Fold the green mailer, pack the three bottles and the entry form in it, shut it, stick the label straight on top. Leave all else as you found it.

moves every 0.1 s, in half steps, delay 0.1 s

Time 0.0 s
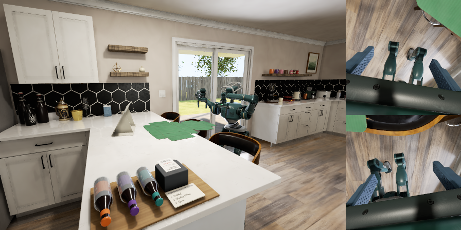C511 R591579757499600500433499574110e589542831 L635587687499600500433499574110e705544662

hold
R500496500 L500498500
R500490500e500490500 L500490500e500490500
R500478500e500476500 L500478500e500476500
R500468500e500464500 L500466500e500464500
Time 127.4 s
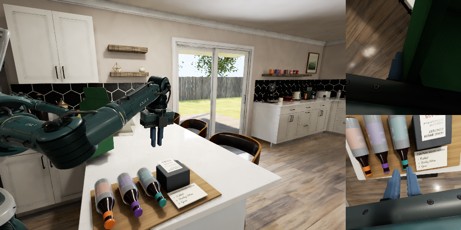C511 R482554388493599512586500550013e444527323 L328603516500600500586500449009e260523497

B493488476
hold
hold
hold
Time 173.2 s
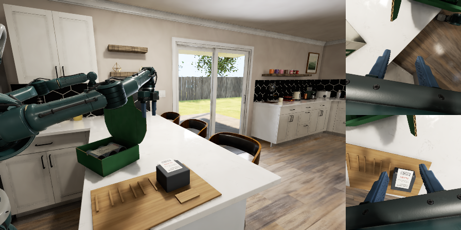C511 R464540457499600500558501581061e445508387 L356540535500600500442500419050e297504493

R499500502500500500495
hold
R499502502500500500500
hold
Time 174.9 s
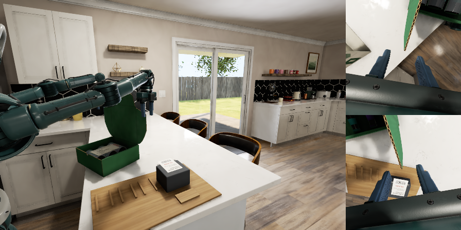C511 R459543471499600500558500581050e435508402 L370543534499600500442499419050e313505489

R460526531 L541526472
R476516520 L526518482
L510506492
R500500500
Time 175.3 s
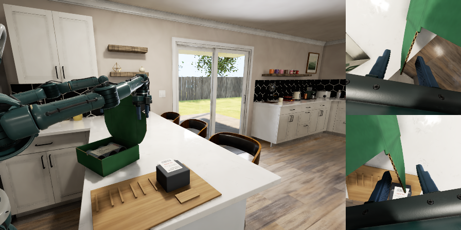C511 R452548476499600500558500581050e432511405 L377547530499600500442500419050e317508488

R498498499500500500496 L500500500500500500496
R500500500 L500500500
R500500500500500500496 L500500500500500500496
hold
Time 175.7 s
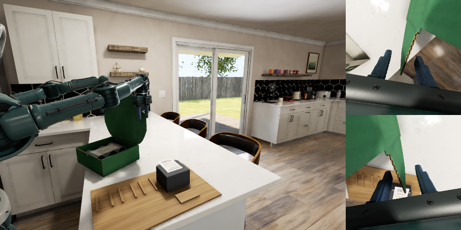C511 R452548476500600500558500581042e432511406 L377547530499600500442500419043e317508488

R501500498500500500496 L500500500500500500496
hold
R500500500500500500496 L500500500500500500496
hold
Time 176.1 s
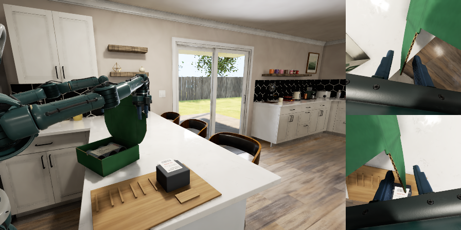C511 R452548476500600500558500581034e433511405 L377547529499600500442500419035e317508488

R500500500500500500496 L498500499500500500496
hold
R500500500500500500496 L500498500500500500496
hold
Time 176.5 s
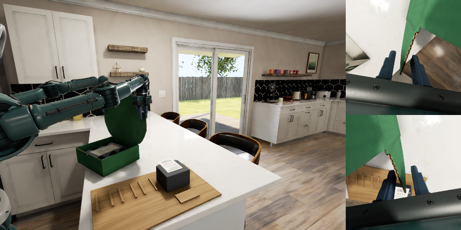C511 R452548476500600500558500581026e432511405 L377547529499600500442500419027e317508488

R500500500500500500496 L500500500500500500496
hold
R500500500500500500496 L500500500500500500496
hold
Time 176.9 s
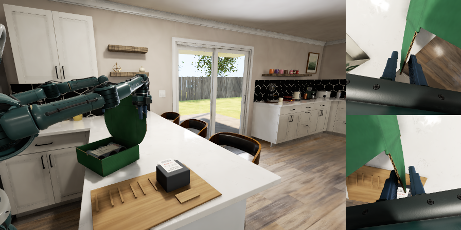C511 R452548476500600500558500581018e432511405 L377547529500600500442500419019e317508488

R500500500500500500496 L500500500500500500496
hold
R500500500500500500496 L500500500500500500496
hold
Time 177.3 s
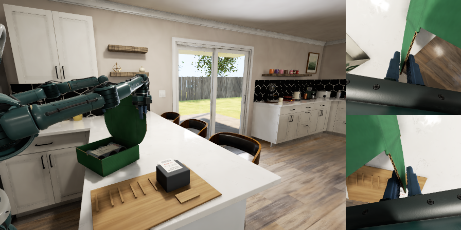C511 R452548476500600500558500581010e432511405 L377547529500600500442500419011e317508488

R500500500500500500497 L500500500500500500497
hold
R500500500500500500497 L500500500500500500497
hold
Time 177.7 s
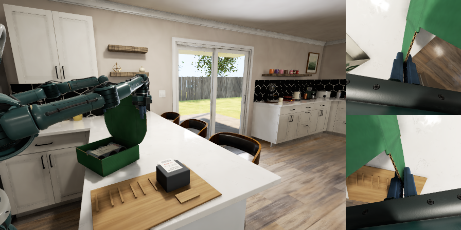C511 R452548476499600500558500581003e432511405 L377547530500600500442500418003e317508488

hold
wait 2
R502500501500500500506 L500500500501500498506
hold
R502500501500502500500
